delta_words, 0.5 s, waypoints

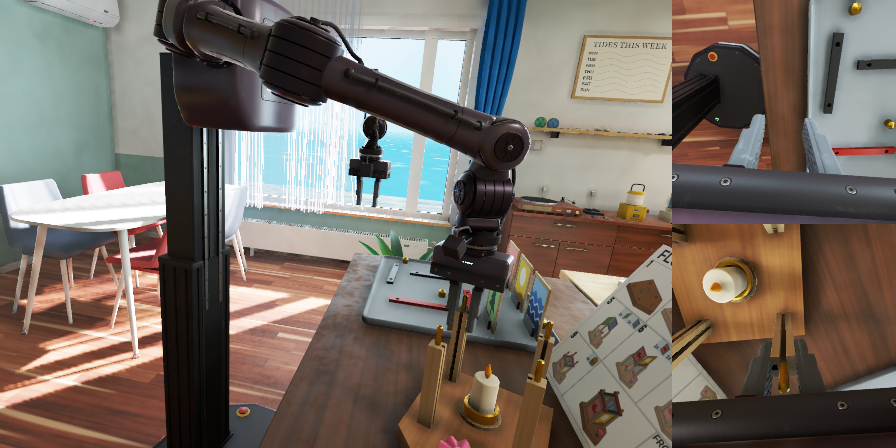R 223 289 556, 0 100 0, -83 0 55, 20. L 104 205 1079, 0 100 0, 94 0 -34, 36. Base. Camera 422, 2 25 97, 100 -7 0

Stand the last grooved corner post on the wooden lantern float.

R down 4 near 1 open 14 L right 0 B500500500
